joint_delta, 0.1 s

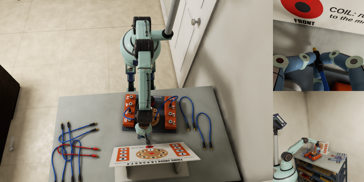R joints 5 52 58 0 58 106, 660 -58 37, 9 -2 -100, -35 -94 -1, 9, tips 0 -13 143, 10 5 142, -11 6 143. Torso joints 272. Base. Camera 1010 -122 1213, -49 4 -87, 8 100 0

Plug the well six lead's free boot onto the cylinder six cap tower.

R503480510494496424501t500519488i476486481m525486481 B500500500
